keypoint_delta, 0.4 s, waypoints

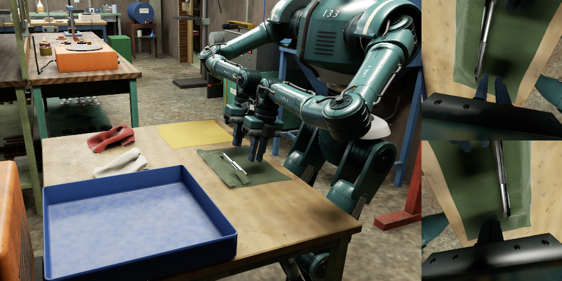R 94 468 1163, -15 99 -6, -90 -16 -40, 3. L 142 467 1042, -16 98 -7, 91 18 38, 16. Base. Camera 518, 1 37 93, 100 -2 0

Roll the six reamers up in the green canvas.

R469495476516499508523504511 L462495494504498503533507515 B500500500
